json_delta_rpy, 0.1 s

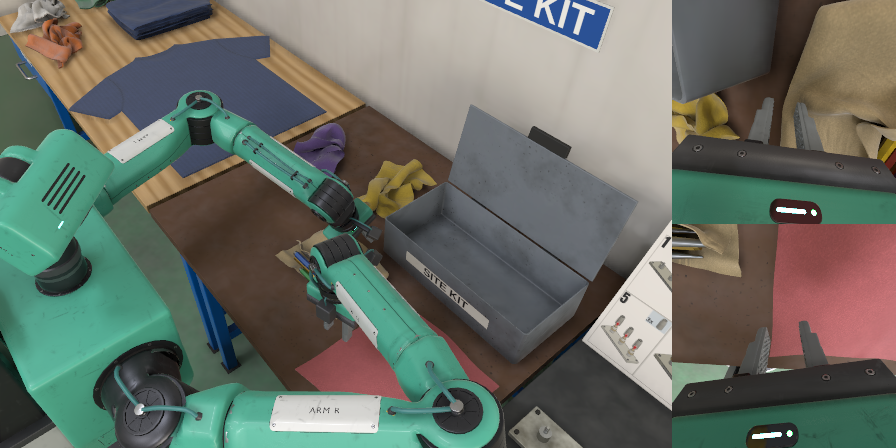R 428 -184 79, -1 0 -100, 24 -97 0, 35. L 641 -12 35, 43 -1 -90, -90 1 -43, 25. Base. Camera 49 -682 1012, 43 56 -71, 78 -62 -2

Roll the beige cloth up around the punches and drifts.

{"left": {"position": {"x": -3.1, "y": 1.6, "z": 10.1}, "rotation": {"roll": -0.2, "pitch": 0.4, "yaw": 0.5}, "grip": 0.27}}
